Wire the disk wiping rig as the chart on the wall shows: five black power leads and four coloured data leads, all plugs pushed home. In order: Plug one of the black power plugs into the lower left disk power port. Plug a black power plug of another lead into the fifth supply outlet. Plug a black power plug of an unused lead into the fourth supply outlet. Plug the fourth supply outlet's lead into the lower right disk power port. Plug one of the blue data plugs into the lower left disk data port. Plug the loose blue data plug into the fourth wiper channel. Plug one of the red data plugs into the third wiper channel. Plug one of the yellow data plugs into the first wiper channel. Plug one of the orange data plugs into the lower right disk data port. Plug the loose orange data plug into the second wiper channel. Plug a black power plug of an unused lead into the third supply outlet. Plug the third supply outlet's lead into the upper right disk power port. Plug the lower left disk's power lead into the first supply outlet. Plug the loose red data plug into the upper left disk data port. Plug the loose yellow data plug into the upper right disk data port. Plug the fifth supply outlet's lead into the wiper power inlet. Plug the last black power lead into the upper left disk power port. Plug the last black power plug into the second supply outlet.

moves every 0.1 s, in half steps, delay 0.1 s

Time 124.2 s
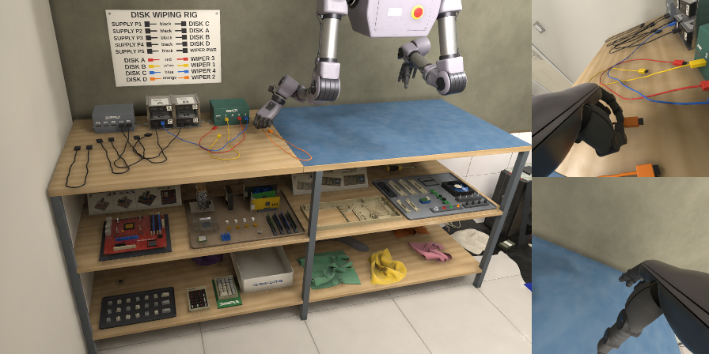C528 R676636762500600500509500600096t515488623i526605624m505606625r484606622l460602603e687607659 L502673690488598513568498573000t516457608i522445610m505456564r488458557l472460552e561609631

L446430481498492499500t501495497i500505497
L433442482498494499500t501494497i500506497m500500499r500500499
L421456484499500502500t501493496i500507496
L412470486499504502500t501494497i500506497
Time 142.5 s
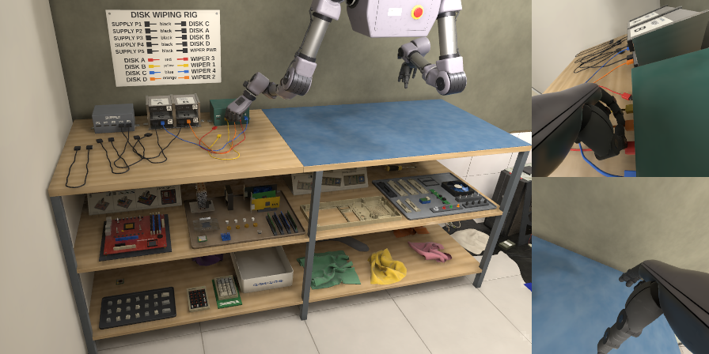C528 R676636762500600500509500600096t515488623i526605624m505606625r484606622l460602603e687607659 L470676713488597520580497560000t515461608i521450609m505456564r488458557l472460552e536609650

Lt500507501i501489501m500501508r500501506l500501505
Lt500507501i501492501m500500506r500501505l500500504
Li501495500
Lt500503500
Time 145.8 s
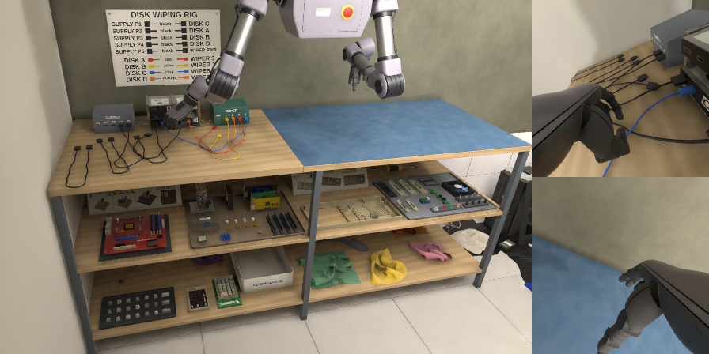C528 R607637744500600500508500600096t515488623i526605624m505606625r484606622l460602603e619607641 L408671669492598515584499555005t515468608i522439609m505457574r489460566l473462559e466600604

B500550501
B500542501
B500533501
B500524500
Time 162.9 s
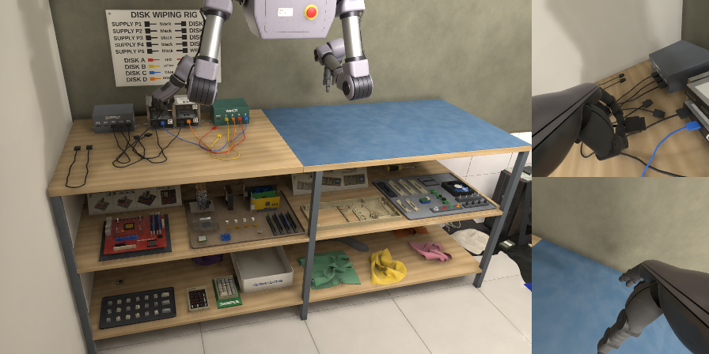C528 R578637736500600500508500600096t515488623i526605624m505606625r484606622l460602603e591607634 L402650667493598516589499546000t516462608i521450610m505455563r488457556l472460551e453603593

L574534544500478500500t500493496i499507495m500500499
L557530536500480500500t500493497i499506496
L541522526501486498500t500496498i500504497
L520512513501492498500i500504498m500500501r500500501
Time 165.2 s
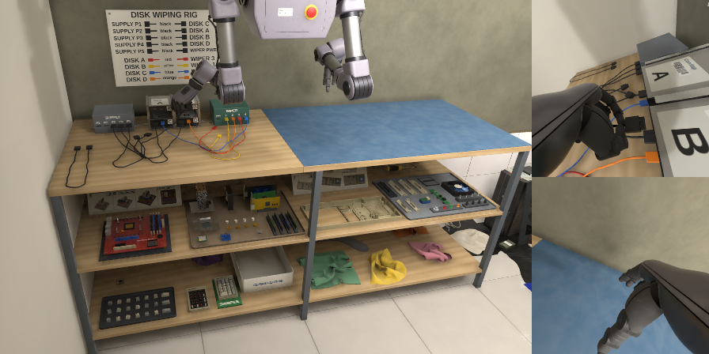C528 R578637736500600500508500600096t515488623i526605624m505606625r484606622l460602603e591607634 L413660693489598518580498560000t516462608i521450610m505455565r488458558l472460552e474613626

L498500506
L497500512501502498500
L498500515
L497500512
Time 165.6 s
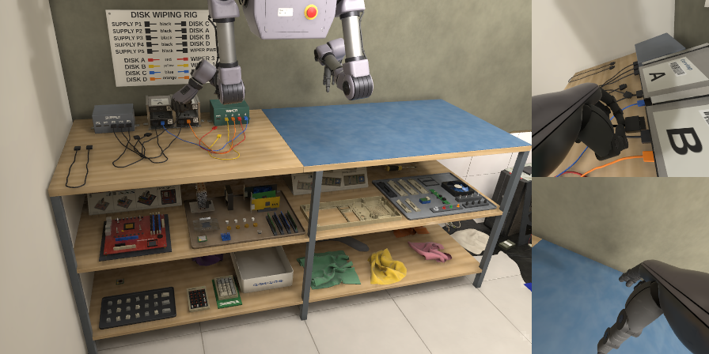C528 R578636736500600500508500600096t515488623i526605624m505606625r484606622l460602603e591607634 L413660695490598519580497559000t516462608i521450610m505455565r488458558l472460552e474613627

L499498513
L498496515
L495496518t501495498i500505497
L495496523t501494497i500506496m500500499r500500499
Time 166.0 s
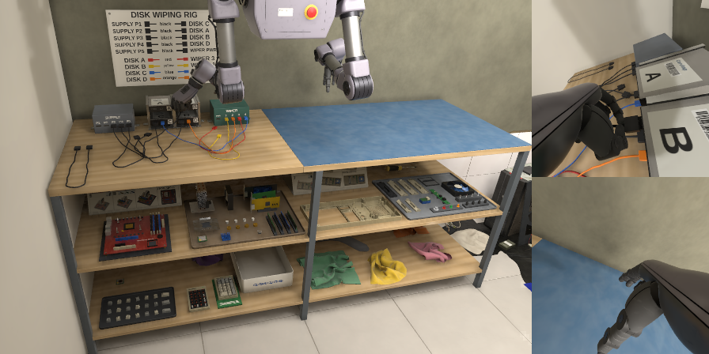C528 R579637736500600500507500600096t515488623i526605624m505606625r484606622l460602603e591607634 L413660697490598518580497559000t515462608i521450610m505455565r488458558l472460552e473613630

Li499507496r500499499l500500499
L495494518t501493497i499508495m500500498
Lt501492496r500499499
Li499509494
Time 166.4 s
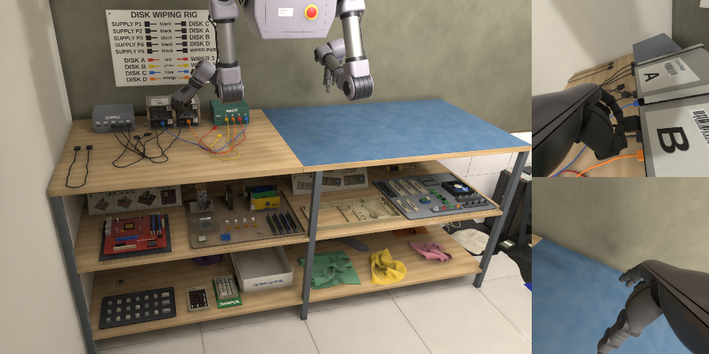C528 R579637735500600500508500600096t515488623i526605624m505606625r484606622l460602603e591607634 L412660698490598518580497559000t515461608i521449610m505455563r488457557l472460551e473613631

hold
hold
hold
L497494517
L495494523
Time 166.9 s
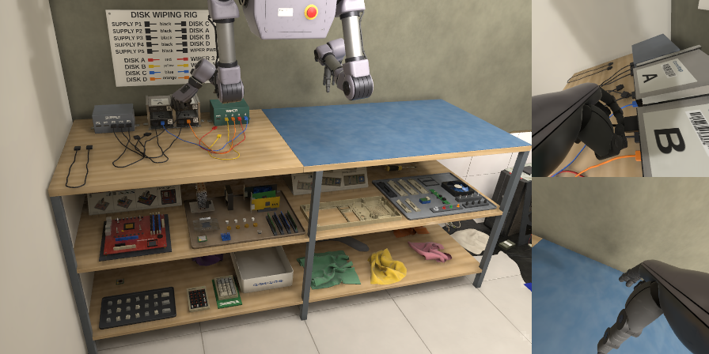C528 R579637736500600500508500600096t515488623i526605624m505606625r484606622l460602603e591607634 L412660698490598518580497559000t515461608i521449610m505455563r488457556l472460551e473613631

hold
L496494521
L497496512
L498498503
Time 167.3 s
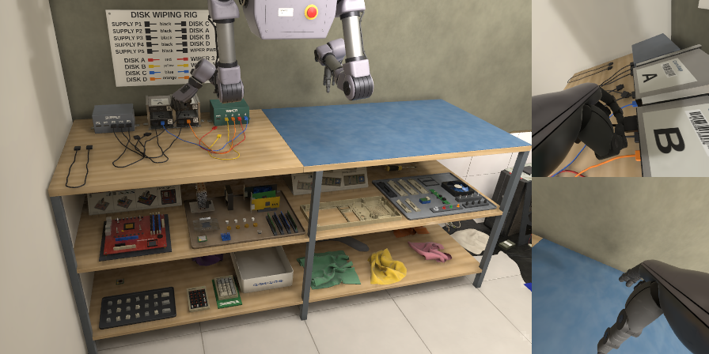C528 R579637735500600500507500600096t515488623i526605624m505606625r484606622l460602603e591607634 L412660698490598518580497560000t515461608i521449610m505455563r488457556l472460551e473613632

L500500496
L501500491
L501500491t501494497i499508496
Li499507496
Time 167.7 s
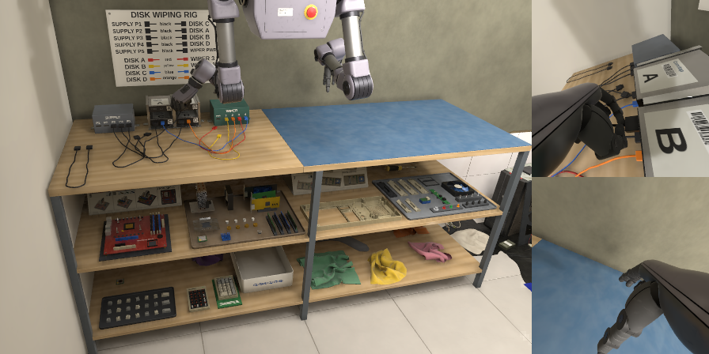C528 R578636736500600500508500600096t515488623i526605624m505606625r484606622l460602603e591607634 L412660698490598519581497559000t515461608i521449610m505455563r488457556l472460551e473613630

Li499508495
Lt501492496i499508494
hold
Lt501495497i500504496m500500502r500501502l500500502
Lt500501499i500496499m500501506r500503506l501502505
Lt500506500i501490500m500503509r500501507l501502507
Lt500506500i501489500m500501508r500501506l500501505
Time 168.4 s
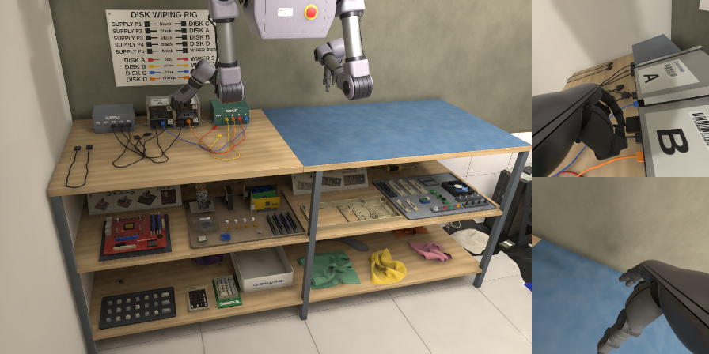C528 R578636736500600500508500600096t515488623i526605624m505606625r484606622l460602603e591607634 L412660698490598519581497559000t515462608i521449609m505456565r488458558l472461553e473613630

Lt500506500m500500506r500501505l500500504
Lt500502500i500497500l500500502
hold
L501498498i500501500
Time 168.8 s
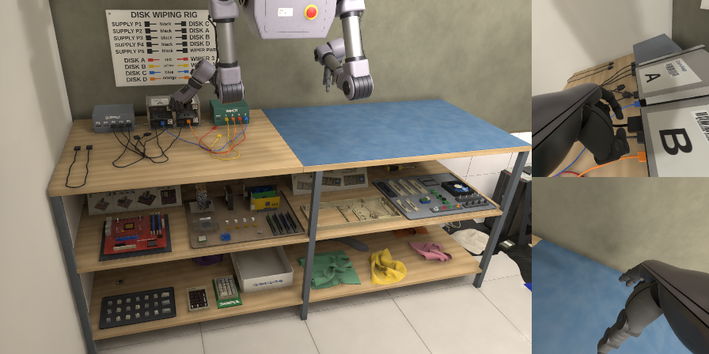C528 R578636736500600500508500600096t515488623i526605624m505606625r484606622l460602603e591607634 L412660697490598519580497559006t515468608i522439609m505457574r489460566l473462559e473613629

L502484494
L497470486500502500500
L481474478499510502500
L462486471497520501500
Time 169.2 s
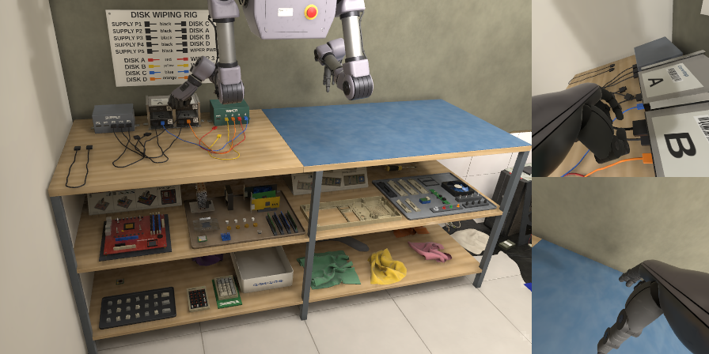C528 R579636736500600500508500600096t515488623i526605624m505606625r484606622l460602603e591607634 L412656695490598519581497558005t515468608i522439609m505457574r489460566l473462560e473613628

L447498464498528499500
L439506461498532499500
L436516459499534502500
L436522462499534502500
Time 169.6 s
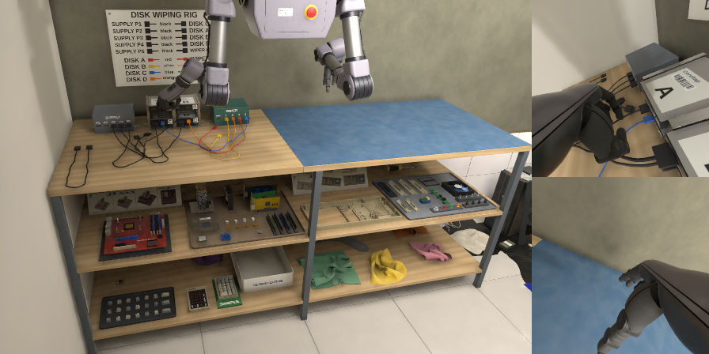C528 R578637736500600500507500600096t515488623i526605624m505606625r484606622l460602603e591607634 L400656687494598519592498539005t515468608i522439609m505457574r489460566l473462560e461611615

L439528461498534499500
L440532464498534499500
L444538465499534502500
L449544468500532500500
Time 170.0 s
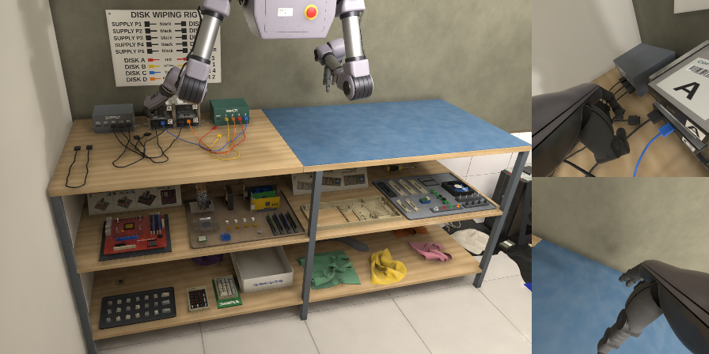C528 R578637736500600500507500600096t515488623i526605624m505606625r484606622l460602603e591607634 L387663679499598518599498514005t515468608i522439609m505457574r489460566l473462560e443603599

L453548470500532500500
L452548472499532502500
L461542475499526502500
L473530483500518500500
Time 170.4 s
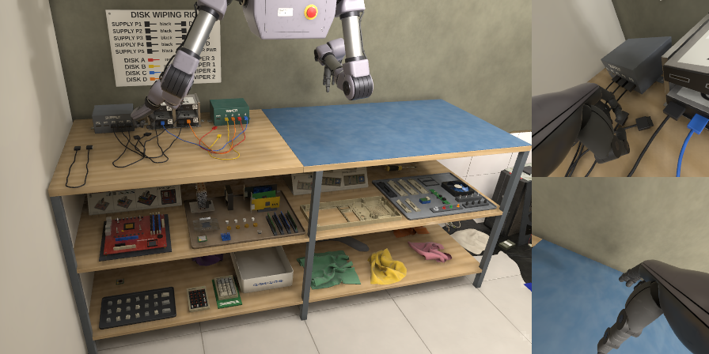C528 R578637736500600500507500600096t515488623i526605624m505606625r484606622l460602603e591607634 L378672673503598517600498492005t515468608i522439609m505457574r489460566l473462560e433596593

L485516490500510500500
hold
hold
hold
hold
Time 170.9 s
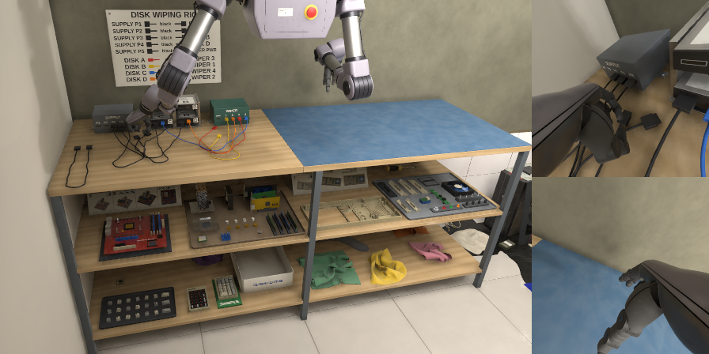C528 R578637736500600500508500600096t515488623i526605624m505606625r484606622l460602603e591607634 L374676671505598517599498483005t515468608i522439609m505457574r489460566l473462560e430594592

L510504514500494500500
L520508529500488500500
L521514530500488500500
L515518521500492500500
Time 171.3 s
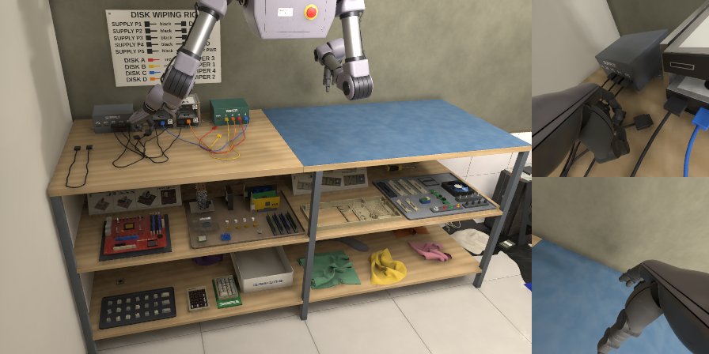C528 R578637736500600500508500600096t515488623i526605624m505606625r484606622l460602603e591607634 L376677674504598517599498488005t515468608i522439609m505457574r489460566l473462560e433598595

L505520510500496500500
L501520503
L494516501
L493514500
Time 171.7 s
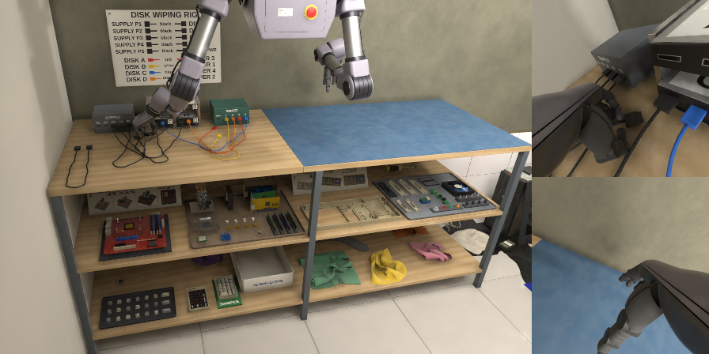C528 R578636736500600500508500600096t515488623i526605624m505606625r484606622l460602603e591607634 L377682677503598517600498492005t515468608i522439609m505457574r489460566l473462560e437602600

L493510503
L493508503
L493506503
L493504500
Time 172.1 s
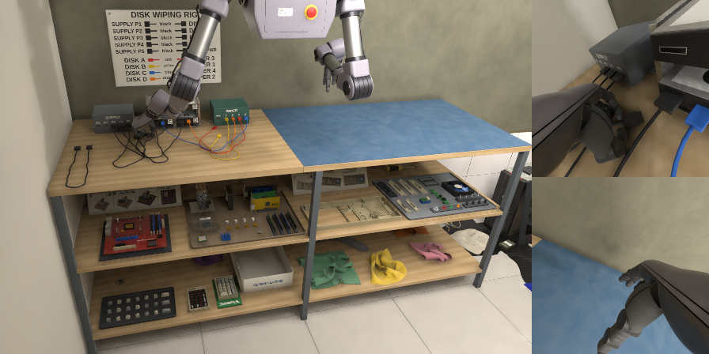C528 R578636736500600500508500600096t515488623i526605624m505606625r484606622l460602603e591607634 L376684677503598517600498492005t515468608i522439609m505457574r489460566l473462560e437603602

L494502501
hold
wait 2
Lt500497500i500503500
Lt500496500i499505500
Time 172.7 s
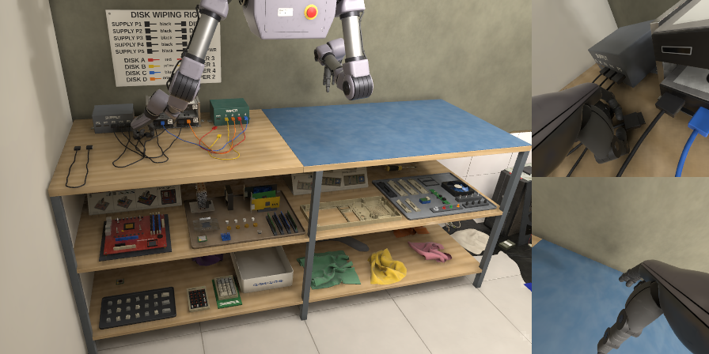C528 R578637736500600500508500600096t515488623i526605624m505606625r484606622l460602603e591607634 L375684677503598517600498492005t515468608i522440609m505457574r489460566l473462560e437603603

hold
Lt500497500i500505500
Li500505500
Lt500497500
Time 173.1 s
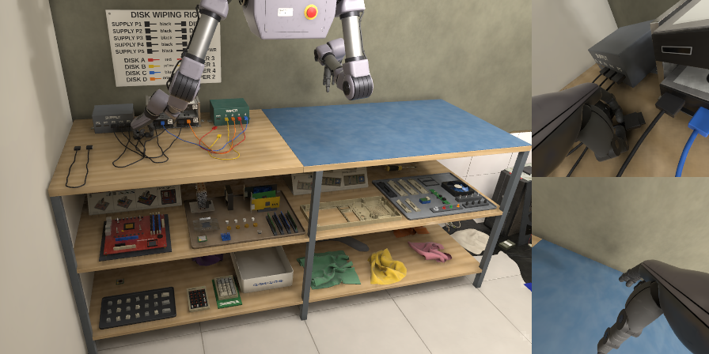C528 R578637736500600500508500600096t515488623i526605624m505606625r484606622l460602603e591607634 L375684677503598517600498492000t515464608i522445609m505457574r489460566l473462560e437603603

Lt500497501i500505500
Lt500496500i500505499
Lt500496500
Lt500498499i500502498
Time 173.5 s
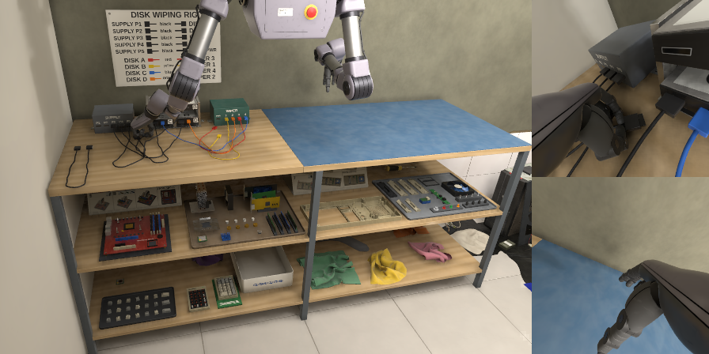C528 R578637736500600500508500600096t515488623i526605624m505606625r484606622l460602603e591607634 L375684677503598517600498492000t516463609i521449610m505457574r489460566l473462560e437603603

Lt501495497i500505496m500500498r500500498l500500498
Lt501492496i499508495m500500497r500500497
Lt501491496i499509495m500500497l500500497
Lm500500497r500500497
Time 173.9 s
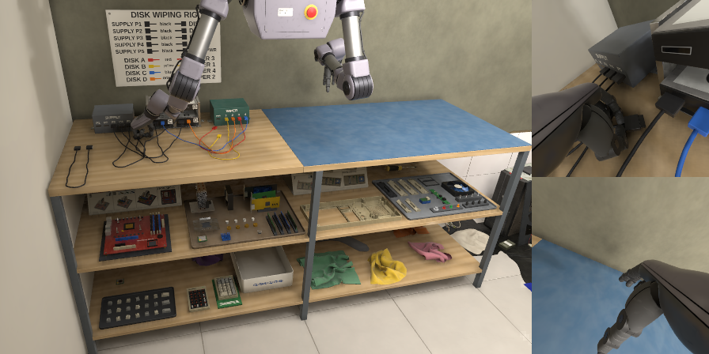C528 R578637736500600500508500600096t515488623i526605624m505606625r484606622l460602603e591607634 L375684677503598517600498492000t516462608i521449609m505457573r489460564l473462558e437603603

Lm500500497r500500497l500500498
Lm500500497l500500498
Lm500500497r500500497l500500498
L502494497m500500497l500500498
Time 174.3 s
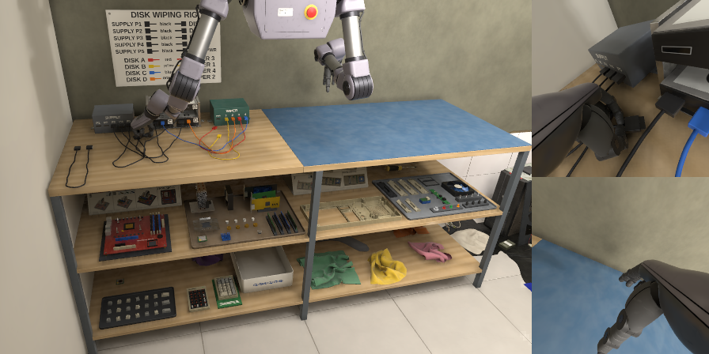C528 R578636736500600500508500600096t515488623i526605624m505606625r484606622l460602603e591607634 L375684677503598517600498492000t516462608i521450609m505457569r489460561l473462556e437603603

L503478492m500500497r500499497l500499498
L498466489500494500500t501494498i500505497m500500497l500499498
L491460485500484500500t500496499i500503498m500499498l500499498
L486458481500474500500r500498499l500499499
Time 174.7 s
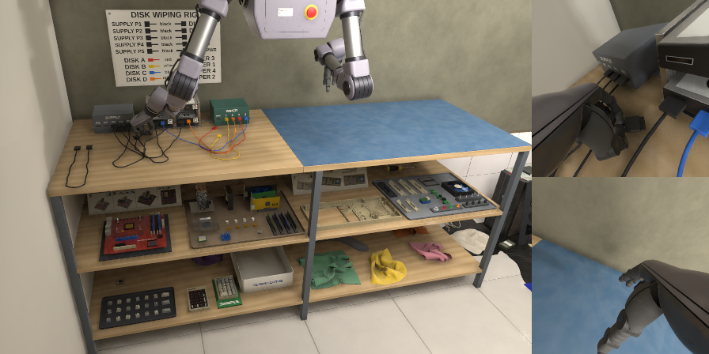C528 R578637736500600500508500600096t515488623i526605624m505606625r484606622l460602603e591607634 L375680676503598517600498493000t516462608i521450609m505457565r488459558l473461553e435601600

L481460478500468500500i500504498
L472466477500466500500i500505497r500499500
L463474476500470500500t501494497i500506496
L448484474498472499500t501495498i500505497m500499499r500500499l500499499
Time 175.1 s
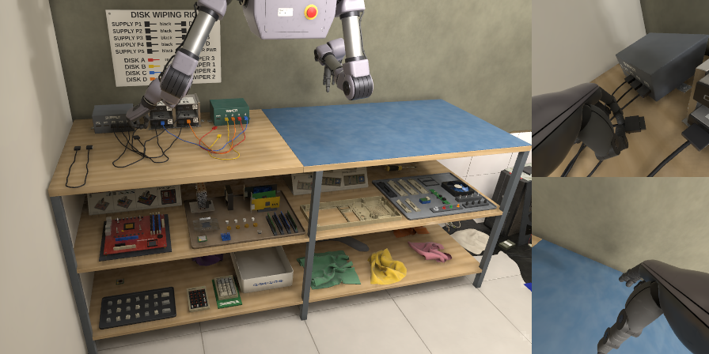C528 R579636736500600500508500600096t515488623i526605624m505606625r484606622l460602603e591607634 L370672671499598518599498516000t516462608i521450610m505456564r488457557l472460552e430597597

L425496469498470499500t500496498r500500499
L410504467499470502500m500500501r500500501l500500501
L406508464499470502500r500500501l500501501
L410510467500470500500t501495498m500500501
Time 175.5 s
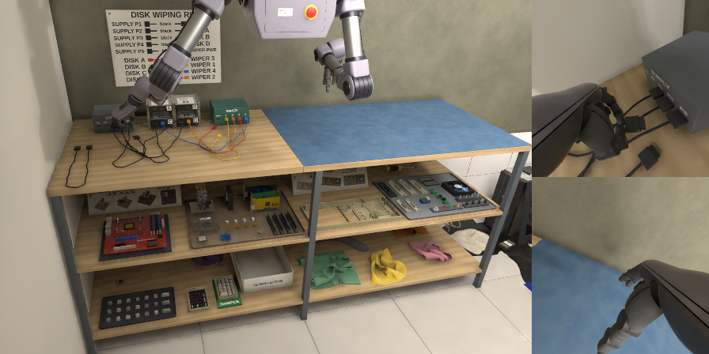C528 R578636736500600500508500600096t515488623i526605624m505606625r484606622l460602603e591607634 L355670665495598517593498537000t516462608i521450610m505455563r488458556l472460551e421593600

L410508467500470500500t501494497i500506496m500500499r500500499l500500499
L423506472499474502500t501493497i500507496
L443508478499482502500t501492496i500508495
L468508487499490502500t501491496m500500499r500499499
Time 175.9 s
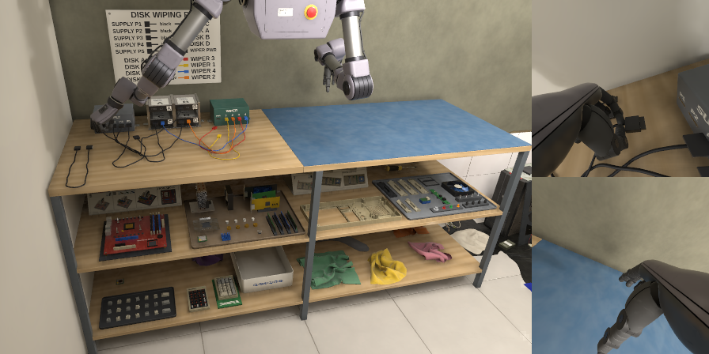C528 R578637736500600500508500600096t515488623i526605624m505606625r484606622l460602603e591607634 L336672658492598516583498556000t516462608i521450610m505455564r488458557l472460551e414592610

L487504494
Lt501493497
Lt501495498i500505497
Lt500496498i499504497m500500501r500501501
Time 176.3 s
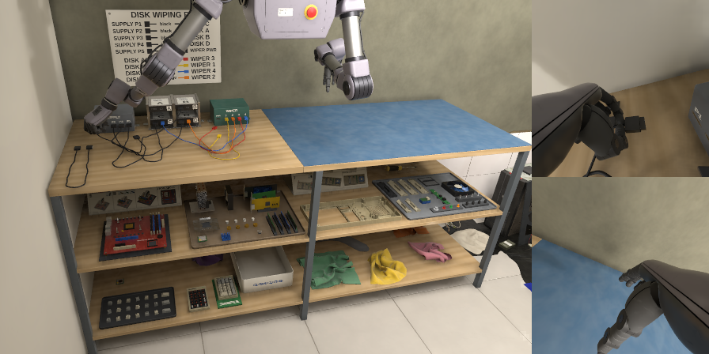C528 R578636736500600500508500600096t515488623i526605624m505606625r484606622l460602603e591607634 L332673656491598515580498560000t516462608i521450610m505455563r488457556l472460551e413593613

Ll500500501
Lm500500502r500501502
hold
Li500504498
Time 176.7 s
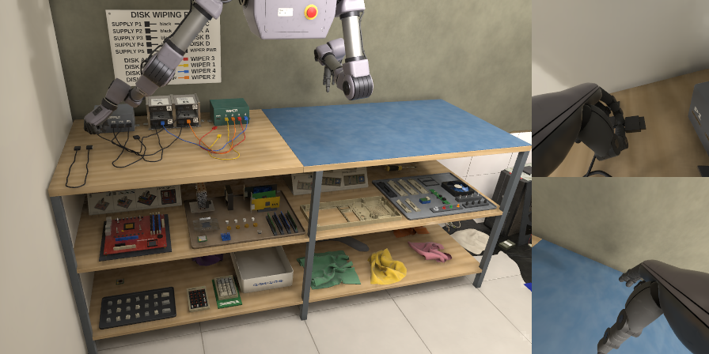C528 R578636736500600500508500600096t515488623i526605624m505606625r484606622l460602603e591607634 L332673656491598515580499560000t516462608i521450610m505455564r488458557l472460552e413593613

hold
hold
hold
L493506519
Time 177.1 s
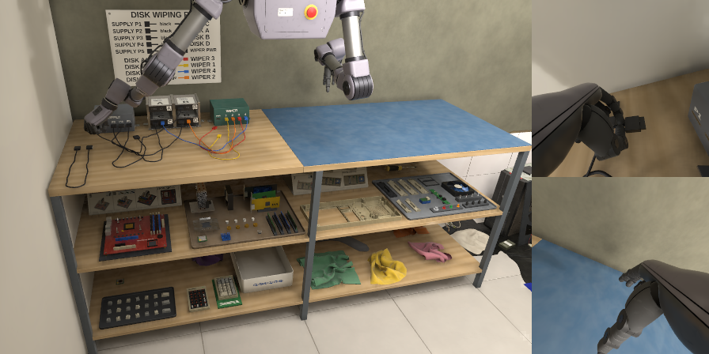C528 R578636736500600500508500600096t515488623i526605624m505606625r484606622l460602603e591607634 L332673656491598515580499560000t516462608i521450610m505455565r488458558l472460552e413593613

L484512540503500499500
L483514553506502502500i500505497
L484512551
L487508544502502501500
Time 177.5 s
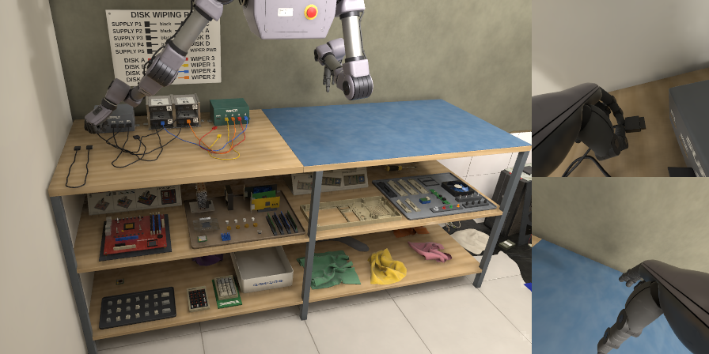C528 R578636736500600500508500600096t515488623i526605624m505606625r484606622l460602603e591607634 L329676664490598518581497559000t516462608i521450610m505455565r488458558l472460552e414595623

L488502537502500501500t501495498
L495500518t501496498
hold
L500500500t500496498
